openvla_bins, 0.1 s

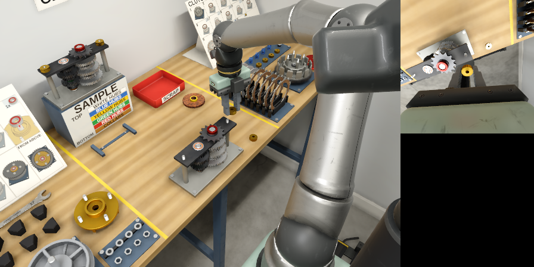R 94 -74 979, 11 78 61, 86 -39 34, 26. Base. Camera 816, -3 -72 -70

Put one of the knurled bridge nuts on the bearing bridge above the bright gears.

125 123 128 128 115 116 36 128 128 128
